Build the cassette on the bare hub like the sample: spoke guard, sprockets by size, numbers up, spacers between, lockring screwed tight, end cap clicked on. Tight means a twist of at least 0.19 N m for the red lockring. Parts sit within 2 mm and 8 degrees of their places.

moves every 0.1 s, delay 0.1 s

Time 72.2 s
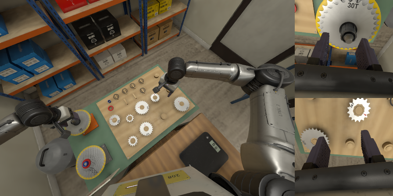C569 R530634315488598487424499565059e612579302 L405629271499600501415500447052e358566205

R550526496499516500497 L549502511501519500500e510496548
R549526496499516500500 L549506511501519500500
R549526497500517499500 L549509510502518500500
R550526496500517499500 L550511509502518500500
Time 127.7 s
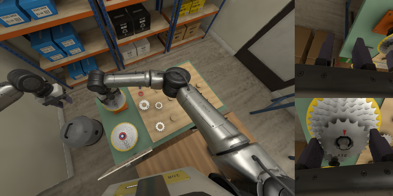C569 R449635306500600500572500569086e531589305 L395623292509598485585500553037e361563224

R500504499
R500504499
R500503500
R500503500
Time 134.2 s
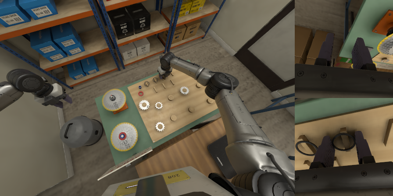C569 R533667365500600500590500543041e586599306 L395623292509598485585500553037e361563224

R500483500
R500489500
hold
hold
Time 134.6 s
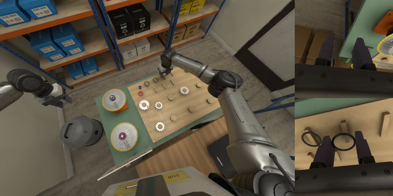C569 R533660365500600500590500543040e588596307 L395623292509598485585500553037e361563224

hold
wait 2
R493494495
R486487490
R476477484
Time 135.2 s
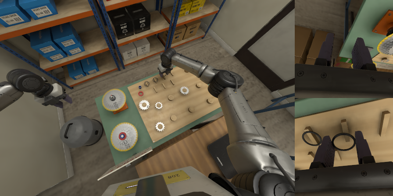C569 R532660364500600500590500543040e588596307 L395623292509598485585500553037e361563224

R470471480
R465467476e493486506
R464466475e490485507
R463466474500499499500e486486507
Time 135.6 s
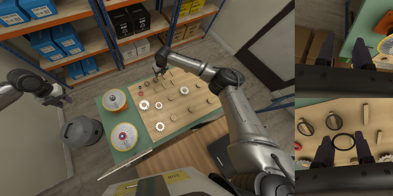C569 R521649356500600500590500543040e587592309 L395623292509598485585500553037e361563224

R463467474e483487507
R461469473
R459473472
R457479471
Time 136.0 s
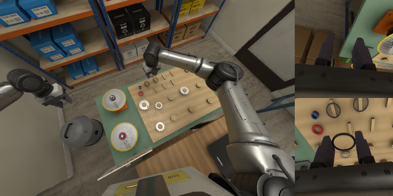C569 R506635345501600501590499544040e580586311 L395623292509598485585500553037e361563224

R456486469
R454492468
R454496468
R454499468e461502498
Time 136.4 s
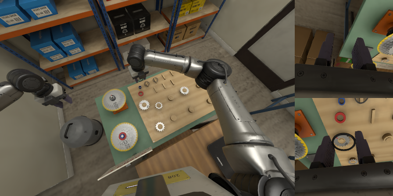C569 R488628333501600500590499544040e567585313 L395623292509598485585500553037e361563224

R454500468e459499497
R453500468
R454500468
R454501468
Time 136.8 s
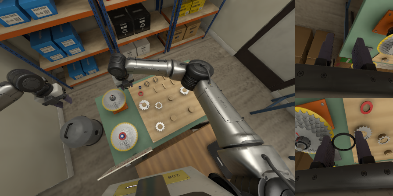C569 R469628319501600500590499544040e550585311 L395623292509598485585500553037e361563224

R457502469
R467507476
R478512485500500501500
R490516493
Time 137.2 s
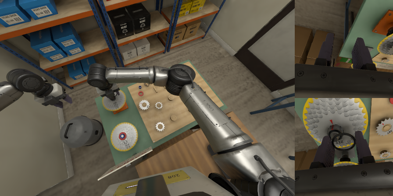C569 R452629307501600500590499544040e533587306 L395622292509598485585500553037e361563224

R497516498
R500511500
hold
hold
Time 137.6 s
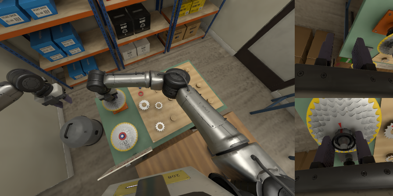C569 R449635305500600500590500544040e531590304 L395622292509598485585500553037e361563224

hold
R501502500
R501504501
R500505501
R500504500
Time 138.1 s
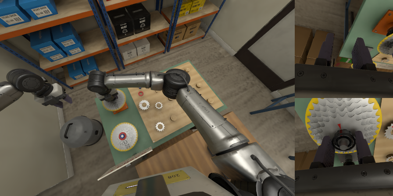C569 R450636305500600500590500544040e531591304 L395622292509598485585500553037e361563224

hold
hold
hold
R500504500
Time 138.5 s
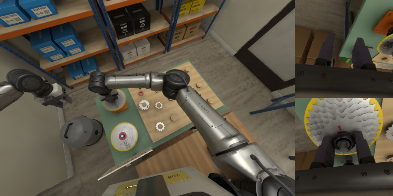C569 R450637305500600500590500544040e531591304 L395622292509598485585500553037e361563224

R500507500500500500511
hold
R500502500
hold
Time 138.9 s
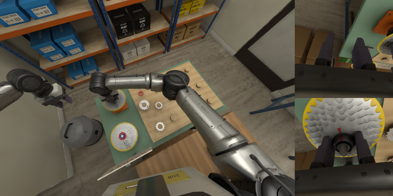C569 R450639305500600500590500544040e531592304 L395622292509598485585500553037e361563224

hold
hold
hold
hold
R500491500e500493502 L511500501501497500505
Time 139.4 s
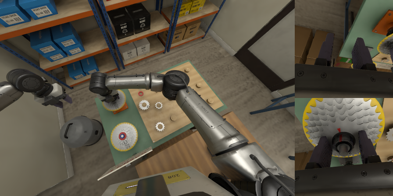C569 R450639305500600500590500544051e531592304 L395622292509598485585500553037e361563224

R501481500e501488504 L523500502501493501514
R504471502e503484506 L538499505501489501500
R511468503e509482509 L549499506502486501523
R525469505e523485512 L557499506502484502500
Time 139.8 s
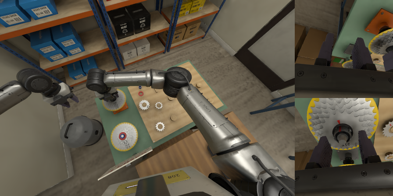C569 R451631306500600500590500544051e532589305 L406622293510599488578500562040e362563227

R538473507 L558500506502483502525
R546475508 L559500507502483502500
R547476508 L559499507502483502516
R547476508 L558498506502483502500e526495541
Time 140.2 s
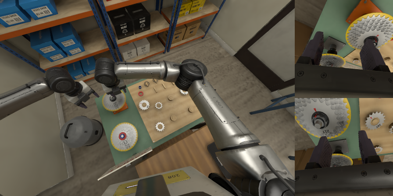C569 R466619308500600501590500544051e545584310 L430622296509599493561500579074e368563240

R547476509e545482508 L558499506502483502509e529494541
R547476508e546479506 L558502506502484502500e533497542
R547475509e546475503 L557505507501484502505e537501541
R547477508e545480500 L555514506501484502500e540507539
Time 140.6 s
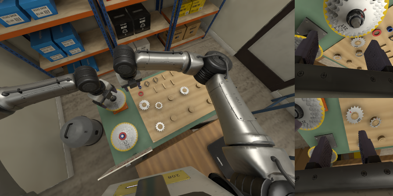C569 R485609312500600501590500544051e563577314 L453622299506600497542500591091e379561257

R546476508e544478498 L552521505501484502500e540512538
R545477507e544474495 L548532504501486502500e542520533
R542478507e541475493 L543538504500487502500e541524528
R533482506 L540542504500488501500e539526523
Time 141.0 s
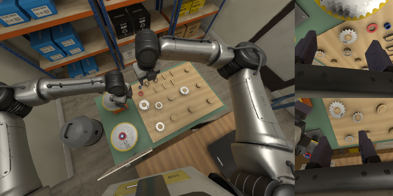C569 R503599315500600500590500544051e582568314 L474632301503600499521500598092e396566273

R523488504 L537544504501489501500
R512494502 L535543503501490502500
L533541503501490502500
L527534503500492501500
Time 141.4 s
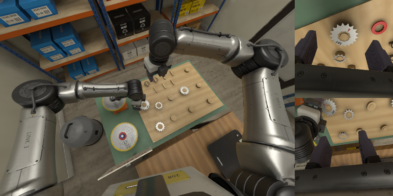C569 R512595317500600500590500544051e592563311 L489650303501600500506500600092e412577282

L519524502500494501500
R499500500 L509513501
hold
hold
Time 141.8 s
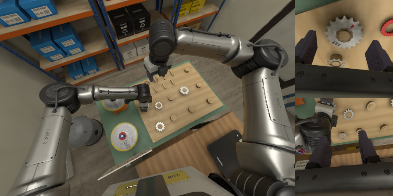C569 R512595317500600500590500544051e592564311 L496659304499600500498500600092e422586284

hold
hold
L500507501
L499514501500499499500
L499517500
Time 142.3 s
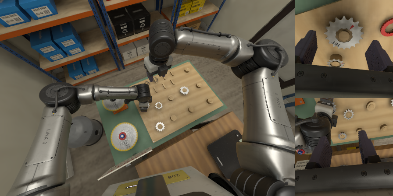C569 R512595317500600500590500544051e592564311 L496660304500600500498500600092e422586284

L499515500500499500500
L500509501
L501504500
hold
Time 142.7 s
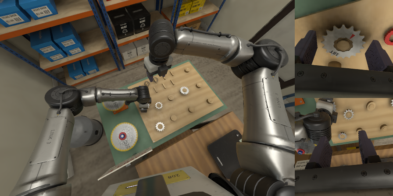C569 R512595317500600500590500544051e592564311 L496666304500600500497500600092e423590283

L500500500500500500474
hold
hold
hold
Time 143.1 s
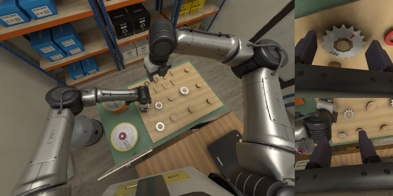C569 R512595317500600500590500544051e592564311 L496666304500600500497500600092e423590283

hold
hold
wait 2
L500499500
L500493500
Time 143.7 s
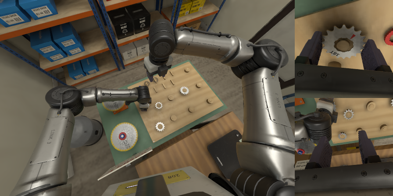C569 R512595317500600500590500544051e592564311 L496666304500600500497500600074e423590283

L500486500
L500482500e497486503
L500482500
L500488500
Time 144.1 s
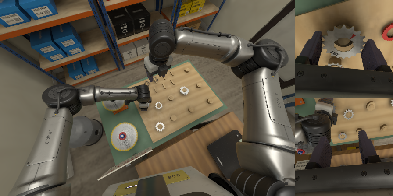C569 R512595317500600500590500544051e592564311 L496661304500600500497500600074e422587284

hold
hold
hold
L495491500500501500500
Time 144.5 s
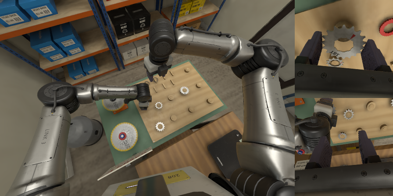C569 R512595317500600500590500544051e592563311 L496658304500600500497500600074e422585284

L491480500500503500500
L484467501500506500500
L480458501500508500500
L474453502500509500500
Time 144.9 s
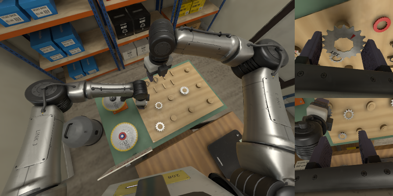C569 R512595317500600500590500544051e592563311 L492649304500600500503500600074e418580283

L469455501500511500500
L462462501500514500500e465470484
L456471501500516501500
L453483502500518501500
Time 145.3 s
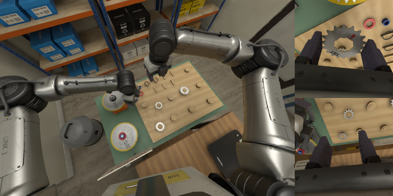C569 R512595317500600500590500544051e592564311 L478632304500600501520499598074e405568279

L451492502499518500500
L451498502499518500500
L453501502500517500500
L463506502500514500500
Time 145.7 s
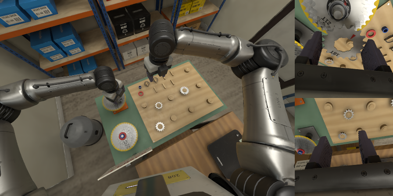C569 R512595317500600500590500544051e592564311 L458628305500600500544500590074e390564268

L475511501500510500500e486502487
L488515501
L496515501
L500510500
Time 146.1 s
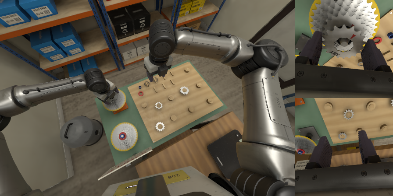C569 R512595317500600500590500544051e592564311 L449633305501600500555500584074e383565262

hold
hold
L500500500
hold
L500502501500501500500
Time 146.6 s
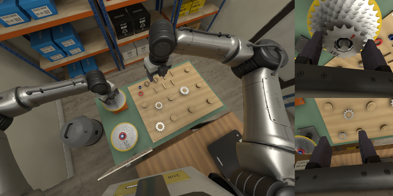C569 R512595317500600500590500544051e592564311 L449635305500600500555500584074e383567262

L500503501
L500504501
L500503500
L500503500
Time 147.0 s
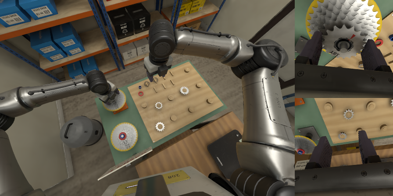C569 R512595317500600500590500544051e592564311 L449636305500600500555500583074e384567262

L500503500
hold
L500501500
hold
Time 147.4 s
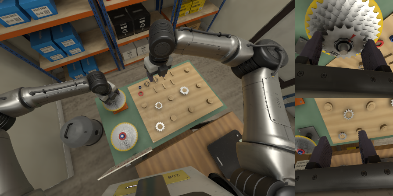C569 R512595317500600500590500544051e592564311 L449637305500600500555500583074e384568262

hold
L500503500
L500506500500500500511
L500505500
L500502500
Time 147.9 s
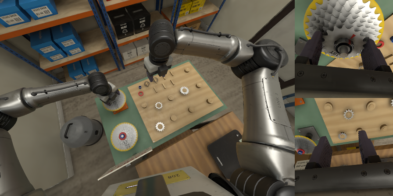C569 R512595317500600500590500544051e592564311 L449639305500600500555500583074e384569262

hold
hold
hold
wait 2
R501508505 L500490500
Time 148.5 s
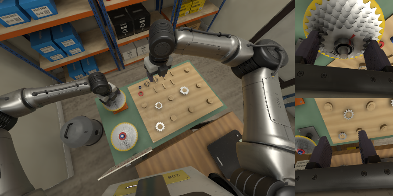C569 R512595317500600500590500544051e592564311 L449639305500600500555500583085e384569262

R502518511500500500503 L499479500
R503531519 L491472499
R503539524500500500505 L481472496
R504545527 L465480492e477487473
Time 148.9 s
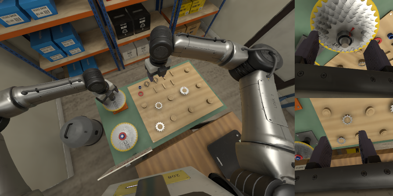C569 R513604322500600500590500544051e593567311 L447631305500600500555500583085e382566261

R504547527500500500503 L452489489e472491464
R504547528 L444495487e470496457
R504547528e496519499 L443495487e471497457
R504547529 L444495487
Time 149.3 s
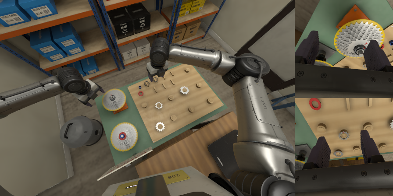C569 R514622334500600499590500544058e593576310 L428625300501600500555500583085e372561247

R504547529501500500504 L445494488
R504549529 L445496488500500501500
R504547528 L448495488
R504545528 L458496490
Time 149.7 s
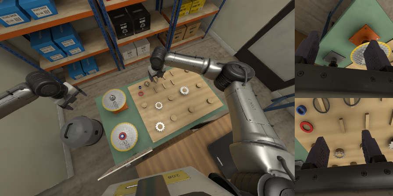C569 R516643345500600499590500544062e589585310 L405624295500600500555500583085e363562229

R504542527 L470497494
R503534522e484513499 L484498497
R502525515501501500503e487508500
R501513508 L500500500
